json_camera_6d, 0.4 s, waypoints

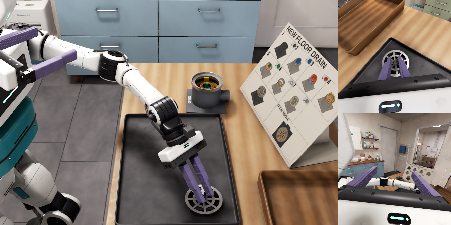R -273 -160 978, 62 -43 65, 77 46 -44, 128. L 97 225 1151, 43 89 15, -72 43 -55, 24. Camera 939, 1 -78 -63
{"right": {"position": [-0.273, -0.160, 0.978], "rotation": [0.108, -0.776, -0.621, 0.773, 0.458, -0.438], "gripper": 0.128}, "left": {"position": [0.097, 0.225, 1.151], "rotation": [0.550, -0.131, -0.825, -0.716, 0.435, -0.546], "gripper": 0.024}}

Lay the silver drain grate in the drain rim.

{"right": {"position": [-0.273, -0.160, 0.978], "rotation": [0.108, -0.776, -0.621, 0.774, 0.458, -0.437], "gripper": 0.128}, "left": {"position": [0.097, 0.222, 1.149], "rotation": [0.550, -0.132, -0.825, -0.715, 0.436, -0.547], "gripper": 0.000}}
